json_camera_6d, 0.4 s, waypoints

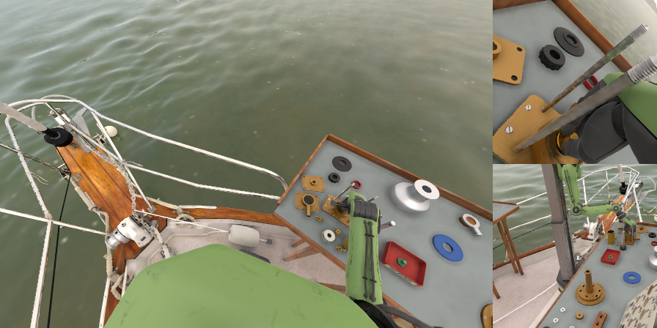R 441 193 735, 9 60 79, 58 -68 45, 4, tips 15 36 125, 24 54 125, 6 55 125, -10 41 59. Base. Camera 772, 0 -55 -83
{"arm": {"position": [0.441, 0.193, 0.735], "rotation": [-0.810, -0.416, 0.413, 0.579, -0.681, 0.449], "gripper": 0.004, "thumb": [0.015, 0.036, 0.125], "index": [0.024, 0.054, 0.125], "middle": [0.006, 0.055, 0.125], "ring": [-0.010, 0.041, 0.059]}, "base": [0.000, 0.000, 0.000]}

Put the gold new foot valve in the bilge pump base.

{"arm": {"position": [0.442, 0.194, 0.736], "rotation": [-0.809, -0.415, 0.416, 0.580, -0.680, 0.449], "gripper": 0.012, "thumb": [0.015, 0.031, 0.125], "index": [0.024, 0.059, 0.125], "middle": [0.006, 0.060, 0.126], "ring": [-0.010, 0.041, 0.059]}, "base": [0.000, 0.000, 0.000]}
